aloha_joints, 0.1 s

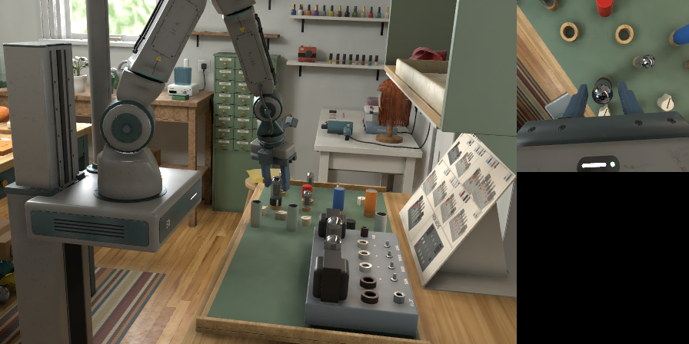R joints -19 20 13 138 23 10 -55, 372 222 77, 11 24 -97, 90 -43 0, 46. Torso joints 568. Base. Camera 545 -1118 496, -16 95 -28, 98 17 4
[-0.334, 0.357, 0.222, 2.404, 0.395, 0.182, -0.968, 0.42, 0.568, 0.000, 0.000, 0.000]

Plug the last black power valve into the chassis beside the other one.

[-0.317, 0.391, 0.243, 2.409, 0.402, 0.141, -0.982, 0.42, 0.568, 0.000, 0.000, 0.000]
